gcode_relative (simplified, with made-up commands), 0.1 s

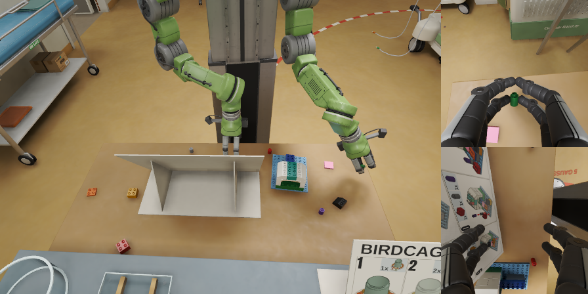R 239 -56 93, 0 0 -100, -99 14 0, 100, tips 19 -58 147, 18 58 146, -18 58 147, -18 -58 146. L 347 385 86, 9 54 -84, 98 -19 -1, 0, tips 19 8 146, 18 -5 146, -18 -14 147, -18 14 147. Base. Camera 904 -57 802, -68 -5 -73, 1 100 -7

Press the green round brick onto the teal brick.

T2 G91 G1 X-0.1 Y-1.0 Z-4.3 A5.3 B-1.0 C0.0 S0.3
